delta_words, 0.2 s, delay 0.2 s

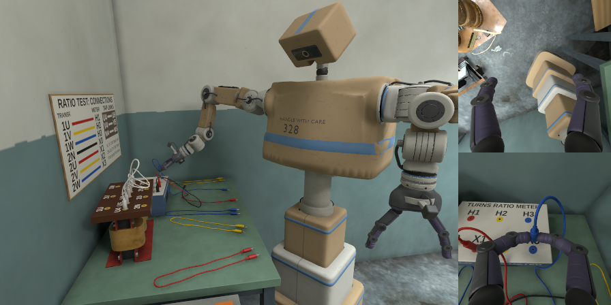R -370 377 1232, -83 54 -12, -14 0 99, 7, tips 0 -13 130, 0 11 131. L 391 349 497, 0 100 0, -96 0 28, 126, tips 0 75 146, 0 -74 147. Base. Camera 531, -1 23 97, 100 3 0

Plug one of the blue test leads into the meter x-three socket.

R down 3 tipaway 0 close 7t500508495i500486491 L right 0 B500500500
